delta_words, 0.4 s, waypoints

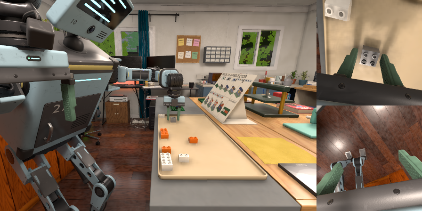R -203 95 243, 0 100 1, -41 0 -91, 110. L 85 270 808, -1 100 0, 100 1 -1, 45. Base. Camera 1097, 0 24 97, 100 -1 0

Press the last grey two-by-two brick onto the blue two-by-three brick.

R right 1 tipaway 0 L down 1 close 40 B500500500
